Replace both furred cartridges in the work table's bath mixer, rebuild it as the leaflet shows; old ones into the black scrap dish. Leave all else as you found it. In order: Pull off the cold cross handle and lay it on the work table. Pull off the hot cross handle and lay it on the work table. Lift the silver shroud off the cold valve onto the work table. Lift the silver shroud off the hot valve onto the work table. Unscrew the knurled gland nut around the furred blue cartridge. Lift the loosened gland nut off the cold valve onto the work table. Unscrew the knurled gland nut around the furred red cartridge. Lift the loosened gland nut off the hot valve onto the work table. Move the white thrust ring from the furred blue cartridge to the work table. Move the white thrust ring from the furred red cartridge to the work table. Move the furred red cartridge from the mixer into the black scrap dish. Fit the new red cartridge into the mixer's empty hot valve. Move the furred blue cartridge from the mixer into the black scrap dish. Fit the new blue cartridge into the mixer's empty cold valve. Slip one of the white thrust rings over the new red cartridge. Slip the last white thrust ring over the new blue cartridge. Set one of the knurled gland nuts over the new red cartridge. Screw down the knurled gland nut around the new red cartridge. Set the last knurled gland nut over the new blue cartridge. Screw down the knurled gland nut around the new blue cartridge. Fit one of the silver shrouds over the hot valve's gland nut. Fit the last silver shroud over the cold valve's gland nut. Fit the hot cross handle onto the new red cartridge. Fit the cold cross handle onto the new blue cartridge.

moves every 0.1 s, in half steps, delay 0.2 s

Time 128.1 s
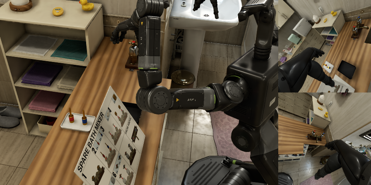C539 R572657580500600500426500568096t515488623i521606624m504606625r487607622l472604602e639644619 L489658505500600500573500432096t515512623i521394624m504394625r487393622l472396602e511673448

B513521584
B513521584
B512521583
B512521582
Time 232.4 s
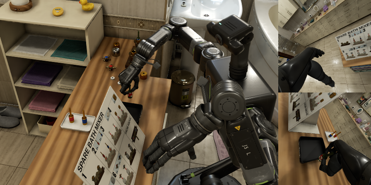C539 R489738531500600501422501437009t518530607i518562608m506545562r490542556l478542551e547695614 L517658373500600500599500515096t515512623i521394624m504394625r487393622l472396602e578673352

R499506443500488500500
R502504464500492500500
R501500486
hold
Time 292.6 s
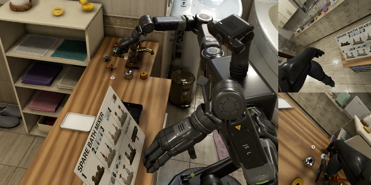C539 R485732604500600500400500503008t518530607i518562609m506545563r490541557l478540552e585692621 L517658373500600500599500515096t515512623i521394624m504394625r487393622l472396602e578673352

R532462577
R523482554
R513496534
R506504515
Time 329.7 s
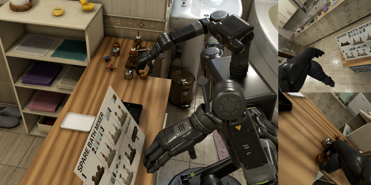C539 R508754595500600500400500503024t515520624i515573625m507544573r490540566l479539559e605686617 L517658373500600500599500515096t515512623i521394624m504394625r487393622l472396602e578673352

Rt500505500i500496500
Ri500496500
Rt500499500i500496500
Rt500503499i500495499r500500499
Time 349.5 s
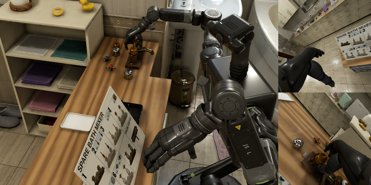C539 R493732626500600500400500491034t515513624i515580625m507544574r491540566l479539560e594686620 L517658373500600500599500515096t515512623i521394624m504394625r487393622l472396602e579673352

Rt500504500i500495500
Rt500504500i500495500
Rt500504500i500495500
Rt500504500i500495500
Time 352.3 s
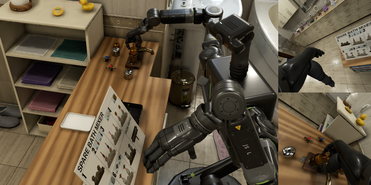C539 R493732625500600499406500535022t509521624i519570626m506546562r490542556l478542551e595680619 L517658373500600500599500515096t515512623i521394624m504394625r487393622l472396602e579673352

Rt503493500i499508500m500499504r500498502l500499501
Rt504492500i498509500m500498507r500498506l501498505
Rt503495500i497506499m500498507l500499503
Rt502499500m500499507l501498503
Rm500500506r500500502l501499504
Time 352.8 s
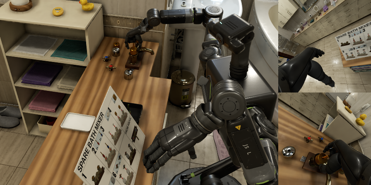C539 R493732626500600499407500536031t512515624i518577626m506544566r490541559l478540553e595680619 L517658373500600500599500515096t515512623i521394624m504394625r487393622l472396602e579673352

Rt501500500i499501500m500501506r500500502
R499494498m500501504r500500502
R499480498m499501503r500500502l500500502
R499462498m499500500r500500502
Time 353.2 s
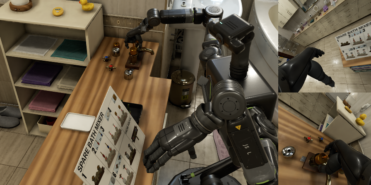C539 R493732626500600499407500536033t514513624i516580625m506543574r490540563l479539558e595680619 L517658373500600500599500515096t515512623i521394624m504394625r487393622l472396602e579673352

R500442500m500500498
R494438510502502499500
R486456527502506499500
R474488546500510500500e467516508
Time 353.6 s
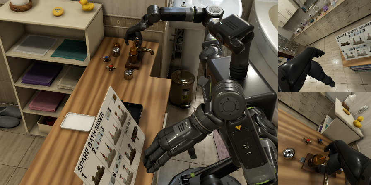C539 R493725625500600500407500536034t514513624i515580625m506544575r490540566l479539560e594680619 L517658373500600500599500515096t515512623i521394624m504394625r487393622l472396602e579673352

R463518566500516500500
R455538580500518500500
R453550586500520500500
R453552586503520501500
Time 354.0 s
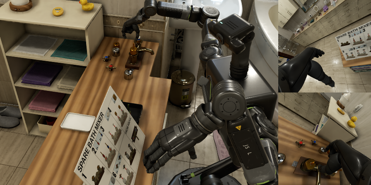C539 R488721635500600500409500542034t514513624i515580625m506544574r490540566l479539560e588683620 L517658373500600500599500515096t515512623i521394624m504394625r487393622l472396602e579672352

R453552586503520501500
R455552585503520501500
R455550585503520501500
R456550579503518501500
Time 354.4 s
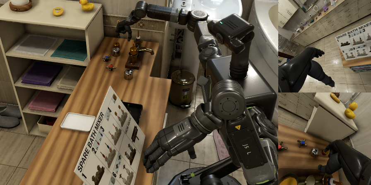C539 R478732653501600499416501555034t514513624i515580625m506544574r490540566l479539560e574688621 L517658373500600500599500515096t515512623i521394624m504394625r487393622l472396602e579673352

R460550570503516501500
R471544552503512501500
R484534528
R495520512503504501500
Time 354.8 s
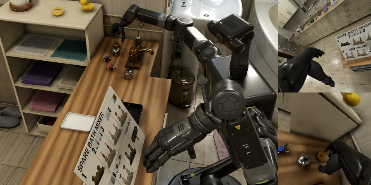C539 R469743670501600499424501565034t514513624i515580625m506544574r490540566l479539560e556697617 L517658373500600500599500515096t515512623i521394624m504394625r487393622l472396602e579673352

R502508503
R502500499
R501496497501500502500
hold
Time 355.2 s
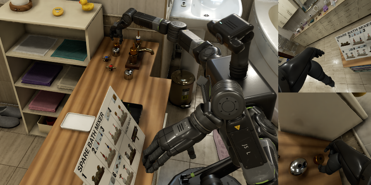C539 R467749674501600500426501568034t514513624i515580625m506544574r490540566l479539560e550700615 L517658373500600500599500515096t515512623i521394624m504394625r487393622l472396602e579673352

hold
R501488502
R501476506
R505462520
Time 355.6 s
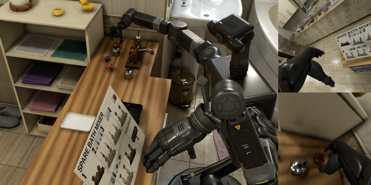C539 R467749674500600500426500568034t514513624i515580625m506544574r490540566l479539560e551700615 L517658373500600500599500515096t515512623i521394624m504394625r487393622l472396602e579672352

R509454534500498500500
R511456538
R508466533
R505476525e433456461
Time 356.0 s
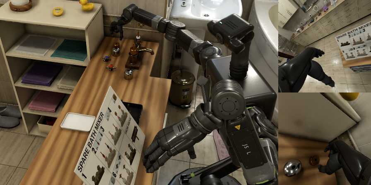C539 R468742678500600500426500567034t514513624i515580625m506544574r490540566l479539560e547699613 L517658373500600500599500515096t515512623i521394624m504394625r487393622l472396602e579672352

R503486510e449462470
R503492501e479482484
hold
hold
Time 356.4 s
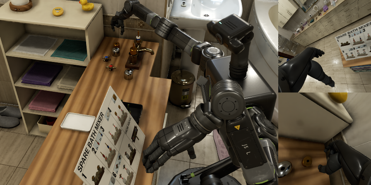C539 R469738683500600499426500567034t514513624i515580625m506544574r490540566l479539560e534691607 L516658373500600500599500515096t515512623i521394624m504394625r487393622l472396602e578673352

R499504494e535530523
R496510486
R499520475
R493532460
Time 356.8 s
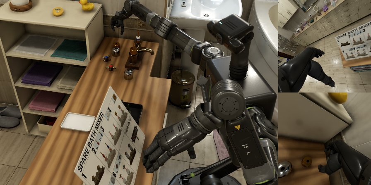C539 R468738683500600500426500567034t514513624i515580625m506544574r490540566l479539560e536693608 L516658373500600500599500515096t515512623i521394624m504394625r487393622l472396602e579673352

R493542453
R495540464500498500500
R499526482
R499510494
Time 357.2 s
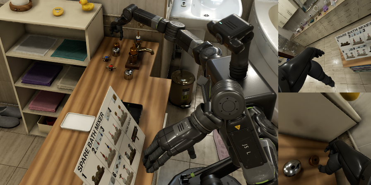C539 R467745676500600500426500567034t514513624i515580625m506544574r490540566l479539560e549700614 L517658373500600500599500515096t515512623i521394624m504394625r487393622l472396602e579673352

R501500497
hold
hold
hold
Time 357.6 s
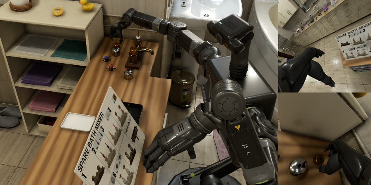C539 R467749674500600500425500567034t514513624i515580625m506544574r490540566l479539560e550700615 L517658373500600500599500515096t515512623i521394624m504394625r487393622l472396602e579673352

hold
R502508496t501502500i500498500
R502518496i500499500
R502524496t501509500i501492500m500499499r500500499l500500499
R502522499t500502500i500498500m500499500r500500501l501500500
R502514499t500504500i500495500r500500501l501500500
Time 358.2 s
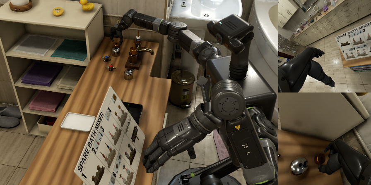C539 R467751674500600500425500566032t515514624i515579625m506544574r490540566l479539560e551701615 L517658373500600500599500515096t515512623i521394624m504394625r487393622l472396602e578673352

Rt500499500i499500500
hold
Ri500501500
hold
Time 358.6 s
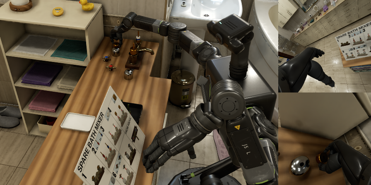C539 R467755674500600500425500566026t515518624i515575625m506543574r490540566l479539560e551702615 L517658373500600500599500515096t515512623i521394624m504394625r487393622l472396602e579673352

hold
Rt500504500i500495500
hold
Rt500504500i500495500
Rt500499500i500495500
Rt500504500i500495499r500500499
Rt501513498i502487497m500500498r500500497l500500498
Rt502523495i503481494m500500497l500500497
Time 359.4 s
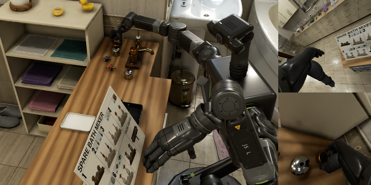C539 R467755674500600500425500566022t515520624i515570626m506543574r490540566l479539560e551702615 L517658373500600500599500515096t515512623i521394624m504394625r487393622l472396602e579673352

Rt502523494i503480494m500500497r500500497
R501490497t501524493i502478493m500500497r500500497l501500497
R501478497m500500497r500500497
R507462496501496502500t502523494m500500497r500500497l500500498
